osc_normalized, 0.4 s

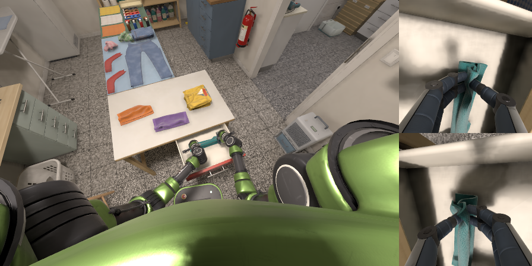R 485 -220 755, 25 8 -96, -92 -30 -26, 2, tips 0 -10 144, 12 9 146, -12 10 146. L 441 -21 755, 26 4 -97, 94 23 26, 0, tips 0 13 145, 12 -4 147, -12 -4 147. Base. Head -9 63. Camera 95 -10 1683, 45 -7 -89, -15 -99 0

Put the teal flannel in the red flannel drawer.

[-0.082, -0.014, -0.076, 0.012, -0.034, -0.016, 1.00, 0.000, 0.000, 0.000, 0.000, 0.000, 0.000, 0.000, 0.000, 0.000, -0.081, -0.016, -0.076, 0.011, -0.037, 0.000, 1.00, 0.000, 0.000, 0.000, 0.000, 0.000, 0.000, 0.000, 0.000, 0.000, 0.000, 0.000, 0.000, 0.000, 0.000]
